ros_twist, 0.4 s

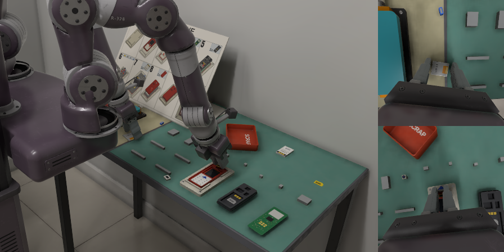R 392 -310 37, 51 0 -86, 0 -100 0, 15. L 341 5 21, 33 -7 -94, -19 -98 1, 50. Base. Camera -434 -908 715, 66 57 -49, 68 -74 4

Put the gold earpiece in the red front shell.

right_twist: {linear: {x: -0.001, y: 0.000, z: -0.012}, angular: {x: -0.01, y: -0.01, z: 0.00}}
right_gripper: {position: 0.030}
left_twist: {linear: {x: 0.000, y: 0.001, z: -0.013}, angular: {x: 0.00, y: 0.00, z: 0.00}}
left_gripper: {position: 0.041}
cmd_vel: {linear: {x: 0.000, y: 0.000}, angular: {z: 0.000}}
